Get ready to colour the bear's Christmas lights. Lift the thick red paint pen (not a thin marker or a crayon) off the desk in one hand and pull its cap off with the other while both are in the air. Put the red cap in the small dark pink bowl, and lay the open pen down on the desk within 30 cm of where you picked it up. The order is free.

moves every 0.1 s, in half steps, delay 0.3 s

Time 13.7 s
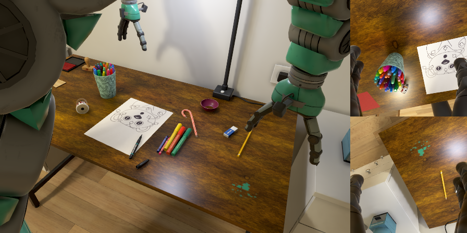C538 R557591351500600500430500572126t500425646i512574647m488574647e506494324 L455592494500600500570500429126t500575645i512426647m488426647e420510443

hold
R493502508500498500500t500506500i500494500m500494500
R478510517500496500500t500512500i500489500m500489500
R462516532500494500500t500511500i500489500m500489500
R448522544500492500500t500509499i500490499m500490499
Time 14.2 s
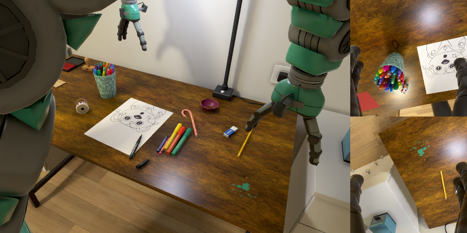C538 R556591352500600500430500571126t500427646i512572647m488572647e506494325 L455592494500600500570500429126t500575645i512426647m488426647e420510443

R434530554500488500500t500507500i500489500m500489500
R427534560500486500500t500506500i500489500m500489500
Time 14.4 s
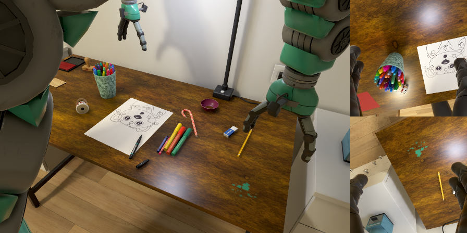C538 R552593356500600500428500569109t500437646i512562647m488562647e503495327 L455592494500600500570500429126t500575645i512426647m488426647e420510443

R423534565500486500500t500506500i500488500m500488500
R421536566499486502500t500506500i500489500m500489500
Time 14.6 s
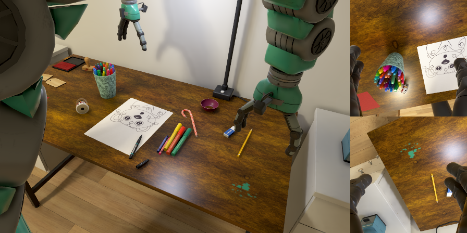C538 R544597362500600500425500566098t500441646i512556647m488556647e499495331 L455592494500600500570500429126t500575645i512426647m488426647e420510443

R419538565499486502500t500507500i500489500m500489500
R421538566502484501500t500508500i500488500m500488500
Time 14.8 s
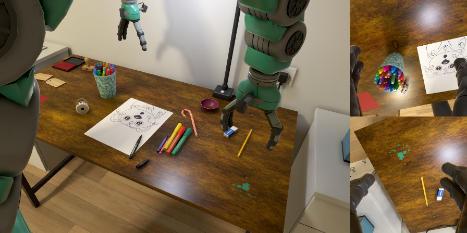C538 R539599367501600500422501563090t500444646i512550647m488550647e494496336 L455592494500600500570500429126t500575645i512426647m488426647e420510443

R423540567502482501500t500509500i500488500m500488500
R423544565502482501500t500509500i500488500m500488500
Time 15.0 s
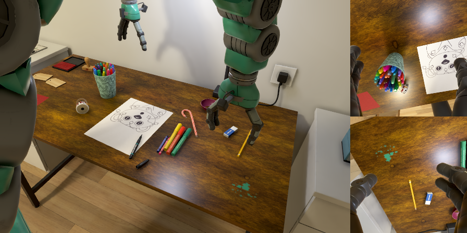C538 R528604375500600499419501558077t500449646i512542647m488542647e489498342 L455592494500600500570500429126t500575645i512426647m488426647e420510443

R425550561500484500500t500509500i500488500m500488500e451532554
R428552558500488500500t500509500i500488500m500488500e452536552
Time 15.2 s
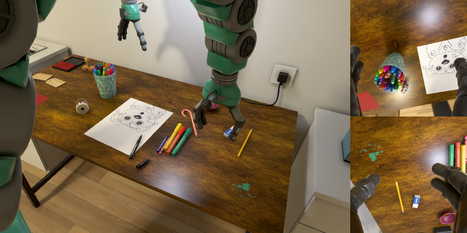C538 R522607380500600500416500554067t500453646i512537647m488537647e484500347 L455592494500600500570500429126t500575645i512426647m488426647e420510443

R437554553502490501500t500512500i500487500m500487500e462536548
R443552547502492501500t500512500i500487500m500487500
